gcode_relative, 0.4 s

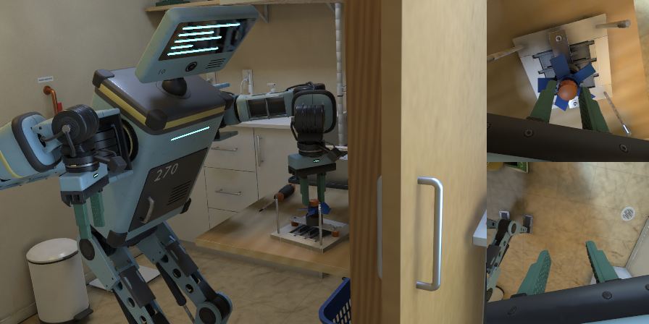R 290 -473 172, 0 0 -100, 39 -92 0, 50. L 534 25 98, 0 1 -100, -59 -80 0, 33. Base. Camera 1098 -1105 542, -54 80 -26, 83 55 -7

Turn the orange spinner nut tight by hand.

T2 G91 G1 X0.1 Y0.2 Z-0.3 A0.0 B-0.4 C48.8 S32.8
